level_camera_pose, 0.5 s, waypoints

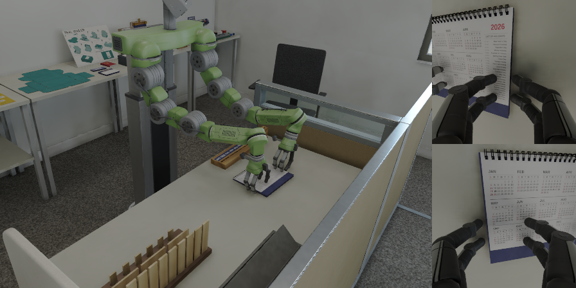R 220 915 1301, 12 98 13, 65 -18 74, 68, tips 18 -42 147, 18 42 147, -18 42 147, -18 -42 147. L 349 916 1445, -22 94 -26, 63 34 70, 23, tips 18 20 146, 18 -20 146, -18 -20 146, -18 19 146. Base. Camera 939, 2 48 88, 100 -4 0
R555729575512598513565482574068t500500500i500500500m500500500r500500500 L587729611478594474563534570023t500500500i500500500m500500500r500500500 B500500500

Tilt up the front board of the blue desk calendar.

R557728573512598512566483574069t500499500i500501500m500501500r500499500 L590729609479594474563534570024i500499500m500499500r500501500
